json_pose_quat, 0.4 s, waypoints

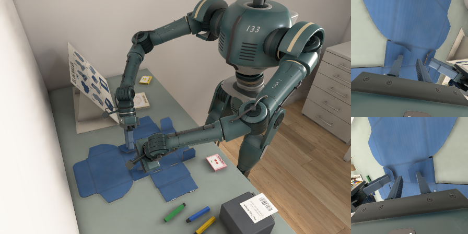R 571 -116 36, 30 46 -84, -18 -83 -52, 36. L 593 -16 34, 9 -55 -83, -18 -83 53, 36. Base. Camera 886 565 770, -49 -60 -63, -77 64 0
{"right": {"position": [0.571, -0.116, 0.036], "rotation": [0.258, -0.950, 0.126, -0.122], "gripper": 0.036}, "left": {"position": [0.593, -0.016, 0.034], "rotation": [0.284, 0.953, -0.074, 0.070], "gripper": 0.036}, "base": [0.000, 0.000, 0.000]}

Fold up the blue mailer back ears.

{"right": {"position": [0.570, -0.124, 0.069], "rotation": [0.217, -0.961, 0.123, -0.119], "gripper": 0.044}, "left": {"position": [0.595, -0.007, 0.067], "rotation": [0.242, 0.964, -0.080, 0.077], "gripper": 0.043}}
